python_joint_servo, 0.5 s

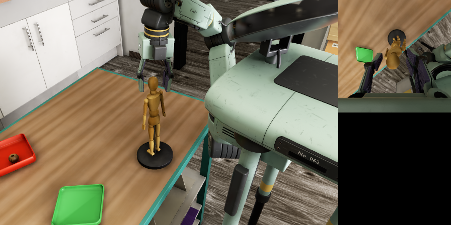R joints 51 123 -33 111 -34 115 125, 429 108 295, 3 5 -100, -54 -84 -6, 61. Torso joints 598. Base. Camera -57 606 741, 51 -60 -62, -75 -66 1
arm.servo_j([0.889, 2.145, -0.582, 1.931, -0.588, 2.003, 2.183])
arm.gripper.move(0.061)
torso.move(0.598)
base.move(0.000, 0.000, 0.000)

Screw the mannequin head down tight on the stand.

arm.servo_j([0.976, 2.126, -0.335, 1.899, -0.648, 1.977, 2.188])
arm.gripper.move(0.066)
